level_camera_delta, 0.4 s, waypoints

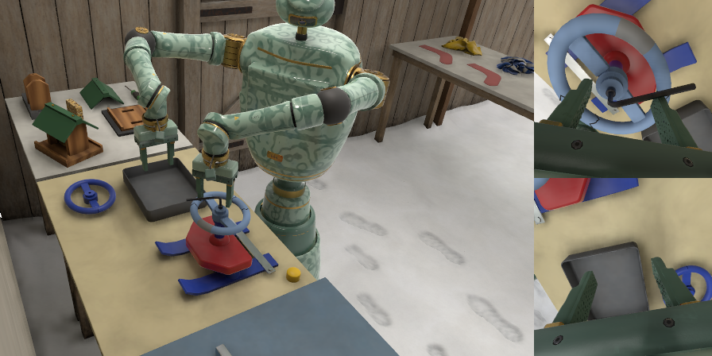R -253 747 1169, 1 100 0, -85 1 -53, 66. L -78 768 1043, 1 100 0, -96 1 28, 70. Base. Camera 1788, 5 55 83, 100 -8 0

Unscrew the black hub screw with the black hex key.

R501500500 L577500447500501501500 B500500500
